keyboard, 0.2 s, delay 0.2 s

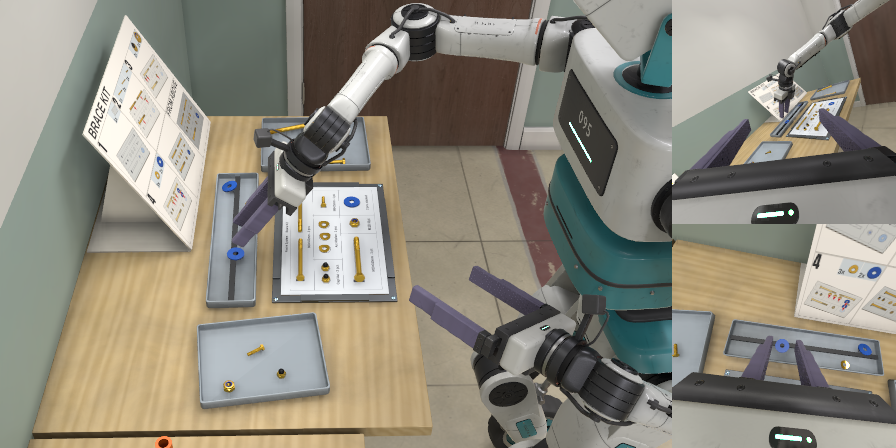R -147 944 1055, -58 82 -3, -6 0 100, 41. L 180 803 784, -68 7 73, 71 33 62, 128. Camera 1017, 2 66 75, 100 -2 0

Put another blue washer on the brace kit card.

R> a4 f10
